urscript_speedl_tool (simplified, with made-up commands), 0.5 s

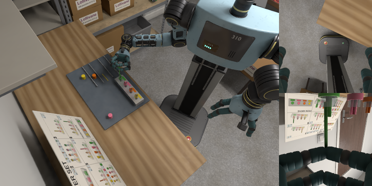R -79 825 656, -17 1 -98, 98 0 -17, 0, tips 19 -5 109, 19 6 109, -19 3 106, -19 -7 108. L 333 594 270, 0 100 0, -88 0 47, 112, tips 19 66 131, 19 -66 131, -19 -66 131, -19 66 131. Base. Camera 965, 3 85 53, 100 -4 0

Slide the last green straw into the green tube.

right: speedl(in_tool([0.026, -0.002, 0.000, 0.00, 0.00, 0.00]), a=5)
right: rq_move(255)
right: set_thumb([0.000, 0.000, 0.000])
right: set_index([0.000, 0.000, 0.000])
right: set_middle([0.000, 0.000, 0.000])
right: set_ring([0.000, 0.000, 0.000])
left: speedl(in_tool([0.000, 0.000, 0.000, 0.00, 0.00, 0.00]), a=5)
left: rq_move(0)
left: set_thumb([0.000, 0.000, 0.000])
left: set_index([0.000, 0.000, 0.000])
left: set_middle([0.000, 0.000, 0.000])
left: set_ring([0.000, 0.000, 0.000])
set_base([0.000, 0.000, 0.000])
